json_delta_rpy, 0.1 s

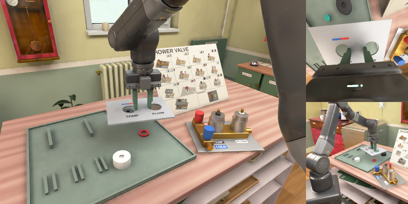R 521 294 124, 0 0 -100, 29 -96 0, 36. Base. Camera -36 252 418, 89 1 -45, 3 -100 3

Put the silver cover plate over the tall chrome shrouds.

{"arm": {"position": {"x": 1.0, "y": -23.0, "z": 3.5}, "rotation": {"roll": -0.1, "pitch": 0.2, "yaw": -0.9}, "grip": 0.24}}
